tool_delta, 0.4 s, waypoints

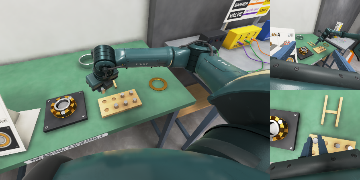R -146 403 381, -27 91 30, 74 0 68, 17. L -405 188 -24, 41 7 91, 91 -3 -41, 110. Base. Head -31 48. Camera 497, 0 74 67, 100 0 0

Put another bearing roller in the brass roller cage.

R588381534502500497492 L500500500 B500500500 E501499
